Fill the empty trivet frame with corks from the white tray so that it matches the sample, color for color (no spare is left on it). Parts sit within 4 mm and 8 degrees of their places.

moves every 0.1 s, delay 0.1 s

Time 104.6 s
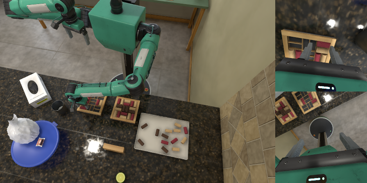C560 R418657425500600499411501545110e336628456 L409751363500600499402500522053e499677364

L546483482e543491492
L551490480e548492494
L551492480500501500500
L551493480
L551494480500501499500
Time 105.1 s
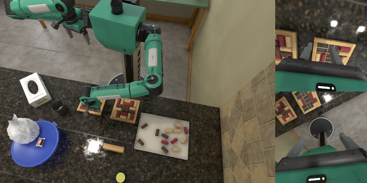C560 R419657425500600499411500545110e336628456 L434744353499600499403499522053e523671360

L551497480e542498503
L551497479500501500500e541498505
L551498479500501500500e543497508
L551499480
L550498480500501499500
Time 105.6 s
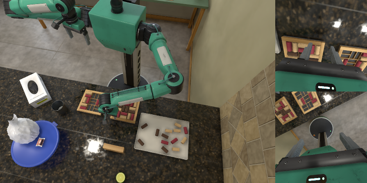C560 R419657425500600499411500545110e336627456 L462743341499600500403499524053e549670363

L551499480
L551500480e534502513
L551499480500501500500e532500514
L550499480e529501514
L550500480e526501514
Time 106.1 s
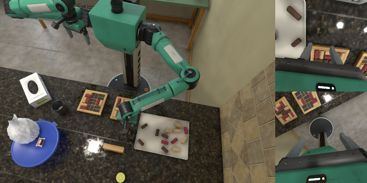C560 R419657425500600499411500545110e336627456 L490743329499600500403499526053e570670370

L550500480500501499500
L550500480
L550501480
L551503480
L551504481499501499500e515502511
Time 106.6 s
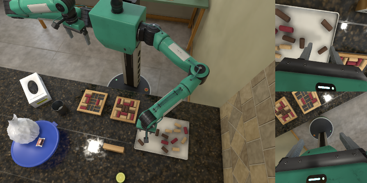C560 R419657425500600499411500545110e336627456 L517744318499600501404499527053e584672379

L549505481e512501510
L546507481e508501507
L543510483
L533513487
L522516492
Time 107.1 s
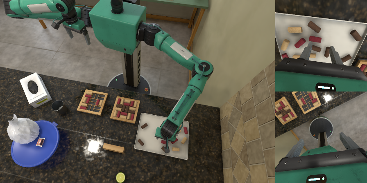C560 R419657425500600499411500545110e336627456 L543749307500600500404500528053e591673384

L510513497
L502509500
L499504501
L499501502500501500500
hold
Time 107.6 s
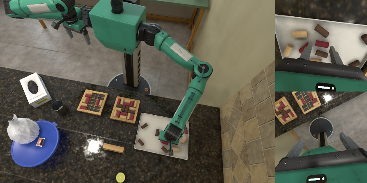C560 R419657425500600499411500545110e336627456 L547755305500600500404500528053e591676384

L500498501
L500498501
L498502502
L497506503
L498508502
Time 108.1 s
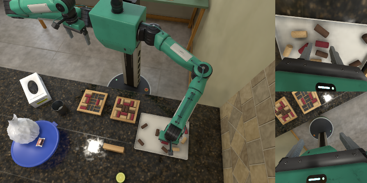C560 R419657425500600499411500545110e336627456 L547756305500600500404500529053e591676384

L499509501
L500507501
L500503502
hold
hold
